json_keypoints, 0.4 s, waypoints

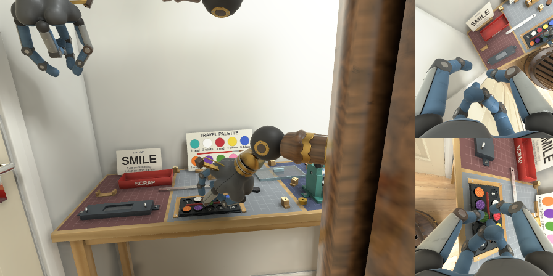R 472 94 41, 54 39 -74, 58 -81 0, 12, tips 0 -11 177, 32 0 179, 0 21 177, 26 0 113. L 542 433 448, 39 0 -92, 0 -100 0, 30, tips 0 22 179, 50 0 179, 0 -27 179, 26 0 114. Camera -128 247 402, 94 -25 -25, -27 -96 -6
{"right": {"points": [407.2, 47.7, 130.3, 463.1, 107.2, 41.0, 481.9, 81.0, 41.0], "thumb": [0.0, -10.9, 177.2], "index": [32.2, 0.0, 179.1], "middle": [-0.2, 20.9, 176.8], "ring": [25.9, 0.0, 113.5]}, "left": {"points": [495.2, 433.7, 558.8, 541.5, 408.6, 448.1, 541.7, 458.2, 448.1], "thumb": [0.0, 22.1, 178.7], "index": [49.5, 0.0, 179.4], "middle": [-0.1, -27.1, 178.7], "ring": [26.0, 0.0, 113.6]}}

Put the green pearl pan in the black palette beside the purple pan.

{"right": {"points": [407.9, 45.9, 126.9, 467.3, 100.5, 37.6, 479.0, 84.3, 37.6], "thumb": [0.0, -5.5, 173.8], "index": [32.1, 0.0, 179.1], "middle": [-0.2, 12.6, 172.6], "ring": [25.9, 0.0, 113.7]}, "left": {"points": [495.2, 434.0, 558.7, 541.5, 409.1, 448.1, 541.6, 458.1, 448.0], "thumb": [0.0, 21.8, 179.3], "index": [49.4, 0.0, 179.4], "middle": [-0.1, -27.0, 178.7], "ring": [25.8, 0.0, 113.8]}}
